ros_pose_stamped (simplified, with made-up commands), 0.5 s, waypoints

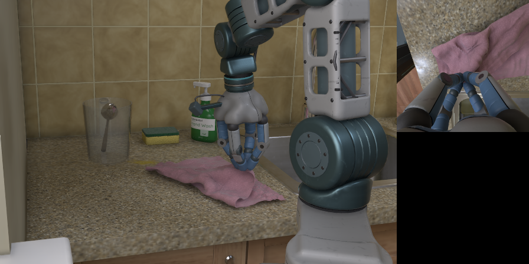R 138 -444 984, -12 -7 -99, -45 -89 11, 1, tips 0 -7 160, 11 0 160, 0 13 159, -12 0 160. Camera 263 616 1355, -2 -96 -28, -100 2 3
pose: {position: {x: 0.1378, y: -0.4437, z: 0.9840}, orientation: {x: 0.970, y: -0.233, z: -0.049, w: 0.046}}
gripper: {position: 0.0015}
thumb: {thumb_x: 0.0000, thumb_y: -0.0072, thumb_z: 0.1599}
index: {index_x: 0.0115, index_y: 0.0000, index_z: 0.1603}
middle: {middle_x: 0.0000, middle_y: 0.0132, middle_z: 0.1590}
ring: {ring_x: -0.0124, ring_y: 0.0000, ring_z: 0.1597}

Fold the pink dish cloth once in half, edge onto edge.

pose: {position: {x: 0.1149, y: -0.4270, z: 0.9841}, orientation: {x: 0.920, y: -0.383, z: -0.057, w: 0.066}}
gripper: {position: 0.0000}
thumb: {thumb_x: 0.0000, thumb_y: 0.0046, thumb_z: 0.1534}
index: {index_x: -0.0034, index_y: 0.0000, index_z: 0.1524}
middle: {middle_x: 0.0000, middle_y: -0.0002, middle_z: 0.1524}
ring: {ring_x: 0.0025, ring_y: 0.0000, ring_z: 0.1517}
